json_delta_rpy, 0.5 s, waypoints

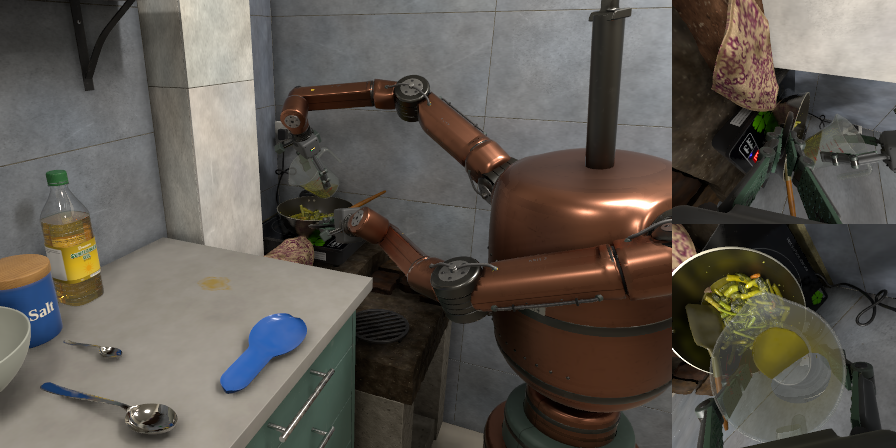R 372 -820 994, -37 -38 -85, 25 -92 30, 111. L 417 -609 895, 11 -94 -33, -5 -34 94, 9. Camera 886 718 1428, -33 -88 -35, -93 36 0

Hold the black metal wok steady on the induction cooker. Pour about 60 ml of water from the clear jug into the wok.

{"right": {"position": {"x": -6.1, "y": 10.3, "z": -5.3}, "rotation": {"roll": -9.8, "pitch": 2.1, "yaw": -3.5}, "grip": 0.74}, "left": {"position": {"x": 0.6, "y": 0.2, "z": -1.4}, "rotation": {"roll": 0.7, "pitch": -0.2, "yaw": 0.1}, "grip": 0.05}}
